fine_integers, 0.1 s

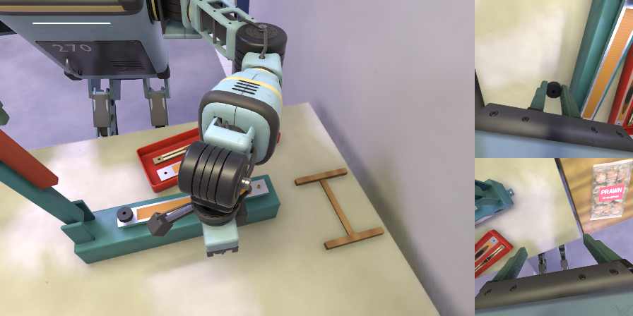R 465 -116 242, 0 0 -100, 0 -100 0, 110. L 661 315 119, -1 2 -100, -99 -12 0, 26. Base. Camera 874 311 636, -60 8 -79, 8 100 4
46455,-11592,24227,-31411,5,-7,11000,66073,31536,11934,-23414,20837,231,2596,0,0,0

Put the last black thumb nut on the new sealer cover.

46422,-11531,24248,-31416,5,-13,11000,63076,33819,14734,-22189,22125,224,28,-6,8,-1
